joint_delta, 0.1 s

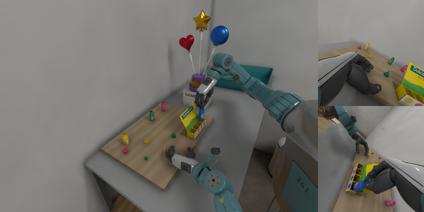R joints 146 112 -91 126 104 -91 -14, 351 -440 146, 6 -8 -100, 86 51 1, 3, tips 15 37 124, 23 53 125, 6 55 125. L joints 78 0 -85 92 7 -35 137, 489 -265 47, -13 -94 -33, -99 14 0, 52, tips 15 -13 124, 21 -80 125, 4 -80 125. Torso joints 174. Base. Camera 575 215 555, -2 -86 -51, -100 6 -7

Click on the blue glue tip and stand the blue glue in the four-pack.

R500505499501501504497497t500507498i499496499m500496498 L500500500500500500500501t500500500i500500500m500499500
